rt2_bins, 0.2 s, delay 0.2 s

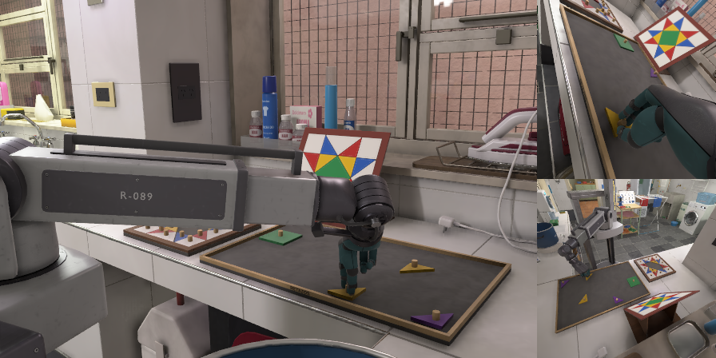R 468 -405 897, 0 0 -100, 91 42 0, 9, tips 15 37 122, 24 62 123, 6 59 123, -8 32 78, -18 32 70. Base. Camera -388 -659 1307, 87 44 -21, 44 -90 -3

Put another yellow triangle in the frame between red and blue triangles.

0 128 128 128 128 128 128 255 129 129 127 127 128 129 128 129 127 128 128 128 128 128 128 128 128 128
